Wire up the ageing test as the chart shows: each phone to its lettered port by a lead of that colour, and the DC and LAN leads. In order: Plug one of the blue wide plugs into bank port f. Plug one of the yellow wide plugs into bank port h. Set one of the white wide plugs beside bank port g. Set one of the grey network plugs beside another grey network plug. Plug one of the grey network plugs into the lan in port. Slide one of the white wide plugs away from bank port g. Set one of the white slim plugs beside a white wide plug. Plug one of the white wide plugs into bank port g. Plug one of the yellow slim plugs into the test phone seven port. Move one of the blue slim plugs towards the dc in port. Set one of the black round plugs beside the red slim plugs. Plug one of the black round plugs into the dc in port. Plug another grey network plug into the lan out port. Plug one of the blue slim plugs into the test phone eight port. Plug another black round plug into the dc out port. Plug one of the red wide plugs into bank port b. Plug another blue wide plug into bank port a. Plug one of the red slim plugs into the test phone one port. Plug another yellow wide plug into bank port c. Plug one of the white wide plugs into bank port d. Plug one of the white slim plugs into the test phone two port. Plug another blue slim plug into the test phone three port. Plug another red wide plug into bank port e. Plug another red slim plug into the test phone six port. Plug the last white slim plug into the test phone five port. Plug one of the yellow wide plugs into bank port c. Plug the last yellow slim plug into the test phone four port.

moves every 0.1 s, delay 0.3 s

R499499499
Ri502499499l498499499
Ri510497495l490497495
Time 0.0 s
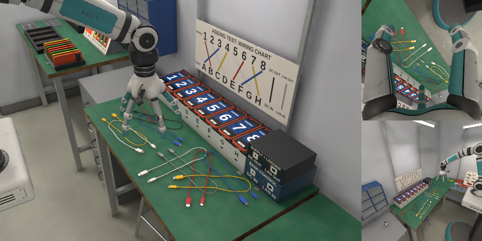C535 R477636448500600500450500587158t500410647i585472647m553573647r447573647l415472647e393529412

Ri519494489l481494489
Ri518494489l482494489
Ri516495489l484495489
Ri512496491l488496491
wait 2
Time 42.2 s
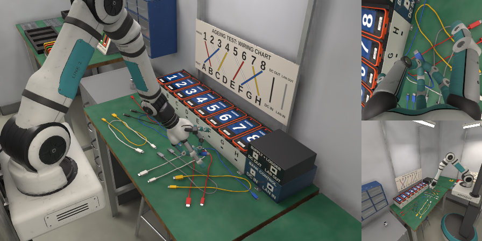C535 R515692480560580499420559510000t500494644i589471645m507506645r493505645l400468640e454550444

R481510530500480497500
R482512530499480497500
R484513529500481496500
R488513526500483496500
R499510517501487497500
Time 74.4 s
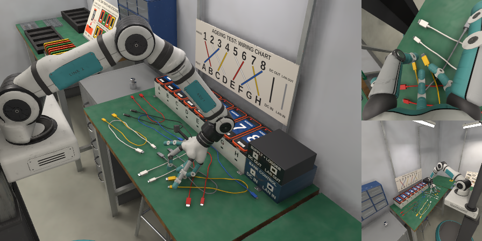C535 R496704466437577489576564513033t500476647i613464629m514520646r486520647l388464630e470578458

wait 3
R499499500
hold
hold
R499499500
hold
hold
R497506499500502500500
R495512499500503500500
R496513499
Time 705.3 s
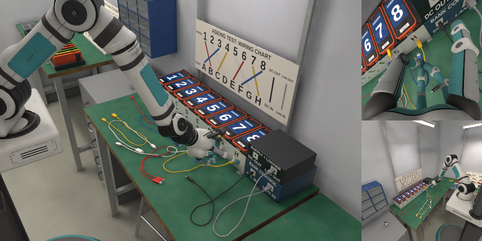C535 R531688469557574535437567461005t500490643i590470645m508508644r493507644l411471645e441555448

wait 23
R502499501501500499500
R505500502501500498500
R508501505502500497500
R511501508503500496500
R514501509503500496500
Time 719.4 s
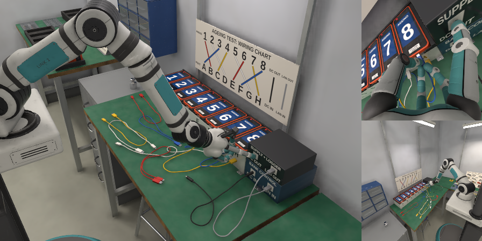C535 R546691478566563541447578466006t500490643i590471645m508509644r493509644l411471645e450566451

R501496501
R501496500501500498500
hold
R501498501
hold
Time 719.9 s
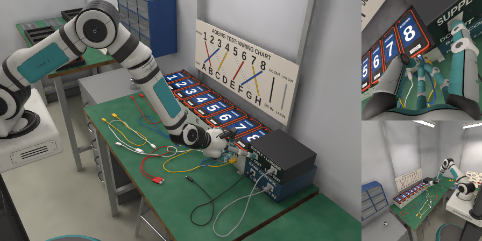C535 R546690478568559543449580469007t500490643i590470645m508510644r492509644l411471645e450566451

hold
hold
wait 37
R501496501
hold
R501495501
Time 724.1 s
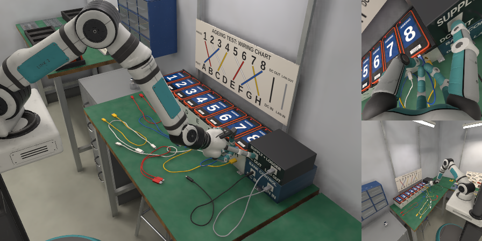C535 R546690478569559543450581469007t500490643i590470645m508510644r492509645l411471645e450566451

R501495501501500498500
R502495501
Rt500498502i501500499m499499500r501499500l497499499
Rt500499501i504499498l495499498
R502497501m498498499r502498499
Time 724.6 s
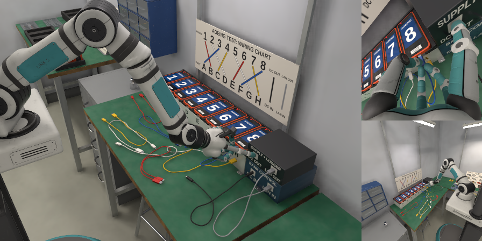C535 R546689478569558543451582470008t500490643i590470645m508511645r492510645l411471645e450566450

Ri504499497m499498499r501498499l496499498
Ri504499498l496499498
Ri504499498l497499498
Rl498499498
hold
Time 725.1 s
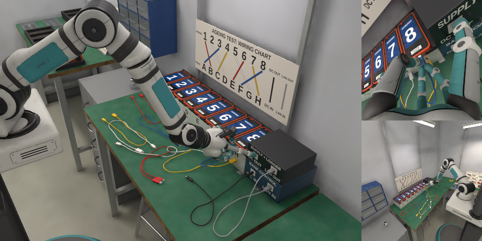C535 R546689478569558543451582470010t500489644i594469643m508512646r492511645l406469643e450566450

Ri500500499l498499499
Ri500500499
hold
hold
hold
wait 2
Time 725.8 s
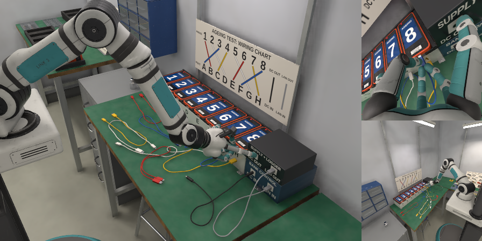C535 R546689478569558543451582470010t500489644i598468640m508512646r492511646l402468640e450566450

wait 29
R501497501503500496500
R501498500505500492500
R500499500506500489500
R500499501507500488500
R500499500507500489500i499500501m498497498r502497498l501501500
R501498500505500491500t500501499i497501502m498496498r502496498l502501501
R501498500503500494500t500502499i496501503l504501502
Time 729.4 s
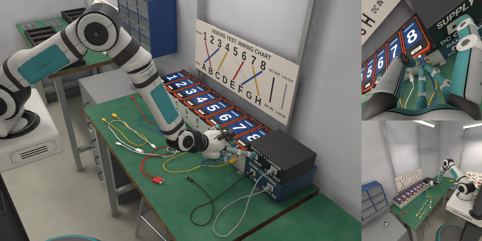C535 R546689478573551545457586473010t500489644i598468640m508512646r493511645l402468640e452568449

Ri495502503l506502503
Ri495502503l506502503
R500497500i496501502l505502502
Ri497501501
Rl502500501
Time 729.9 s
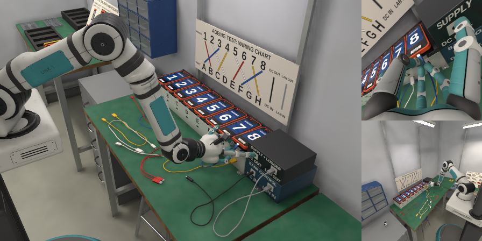C535 R546689478579536549469593481007t500490643i594469643m508510645r493509644l406469642e454573448

hold
hold
hold
hold
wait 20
R500498501499500501500
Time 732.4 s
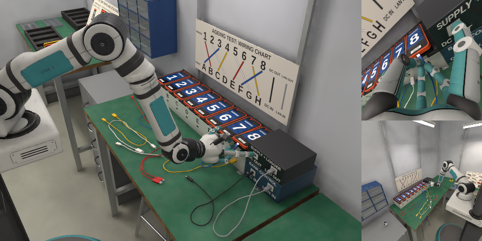C535 R546689478579536549470593481006t500491643i589471645m508510645r493509644l411471645e454573448

R500497501498500504500
R500497501497500506500
R500498500496500507500
R500498500495500507500i500500501
R500497501495500507500
R500498501495500507500
R501498501495500508500i499500500
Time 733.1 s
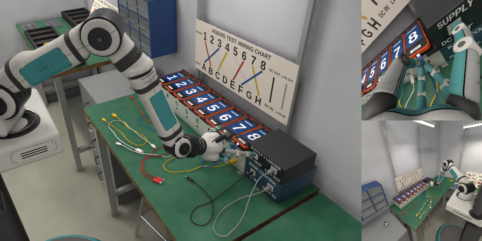C535 R546689478576544547462590477006t500491643i589471645m508510645r493508644l411471645e453570449

R500498501495500508500
R500497500496500507500
R500498501496499507500
R501498501496499507500
R501498501496500507500
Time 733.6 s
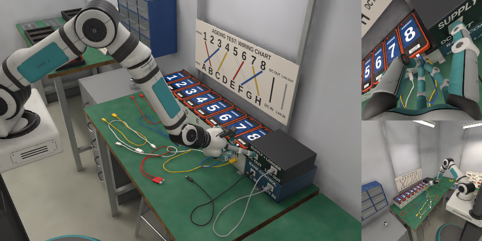C535 R547689479569559542450581469006t500491643i589471645m508509645r493509644l411471645e450565451

R502498501496500506500t500498501i500499500m499500499r501500499l499500500
R502499502496499505500i503498498l496499498
R502500502497499505500t500498501i505497497r501500500l494499497
Ri505496497l494498497
Ri505496497
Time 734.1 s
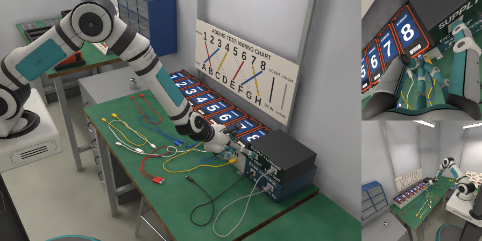C535 R546688478561570537441572464006t500490643i590472645m508510645r493509645l411471645e448563452

Rl497499498
Ri505496497m499499500
Rr501499499
hold
Rl499500500
